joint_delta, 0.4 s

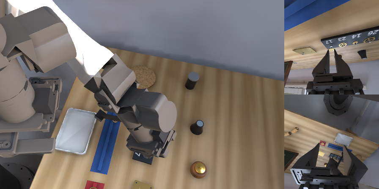R joints 38 25 84 70 90 34, 324 -65 223, 3 1 -100, -6 100 1, 75. L joints 32 75 44 28 93 4, 586 -28 31, 50 -26 -83, 46 89 0, 16. Camera 510 -250 633, 9 55 -83, 100 -3 9

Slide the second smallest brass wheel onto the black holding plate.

L500499497512500498498
